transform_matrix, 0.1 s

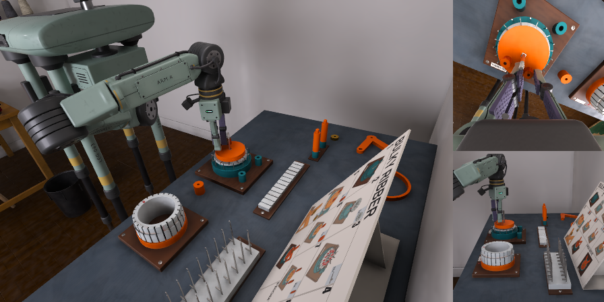R 526 51 106, 0 0 -100, 45 -89 0, 19. Base. Camera 983 -438 516, -55 62 -55, 79 60 -11
matrix: 0.894 0.448 -0.001 0.526 0.448 -0.894 -0.003 0.051 -0.002 0.002 -1.000 0.106; gripper: 0.019
base: 0.000 0.000 0.000

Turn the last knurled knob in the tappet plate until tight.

matrix: 0.572 0.820 -0.004 0.527 0.820 -0.572 0.005 0.051 0.002 -0.006 -1.000 0.107
